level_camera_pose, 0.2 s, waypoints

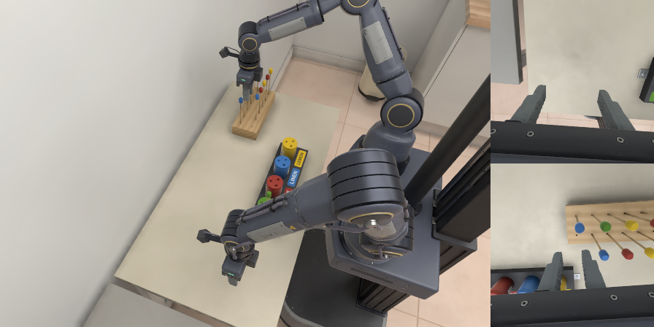R 25 808 900, 0 100 0, 32 0 95, 25. L 2 877 310, 0 100 0, 35 0 94, 70. Base. Camera 1023, 2 80 60, 100 -2 0
R506702475500600500532500595025 L500719328500600500535500594070 B500500500

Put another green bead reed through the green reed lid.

R505705486500600500534500594025
